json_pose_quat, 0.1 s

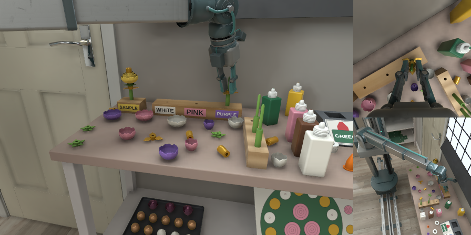R 732 649 900, 16 30 -94, 89 -46 0, 17. Base. Camera 737 -37 1077, -22 90 -38, 97 23 -1
{"arm": {"position": [0.732, 0.649, 0.900], "rotation": [0.091, -0.841, -0.513, -0.148], "gripper": 0.017}, "base": [0.000, 0.000, 0.000]}

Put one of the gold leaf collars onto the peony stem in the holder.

{"arm": {"gripper": 0.032}}
